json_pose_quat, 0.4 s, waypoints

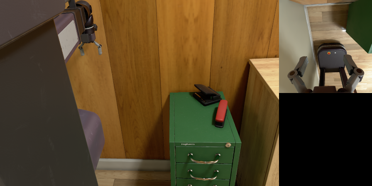R 677 78 920, 0 0 -100, 0 -100 0, 70. Camera -294 -286 1284, 85 15 -50, 11 -99 -9
{"arm": {"position": [0.677, 0.078, 0.920], "rotation": [0.000, -1.000, 0.000, 0.000], "gripper": 0.070}}

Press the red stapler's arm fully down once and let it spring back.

{"arm": {"position": [0.677, 0.063, 0.920], "rotation": [0.005, -1.000, 0.004, -0.017], "gripper": 0.030}}
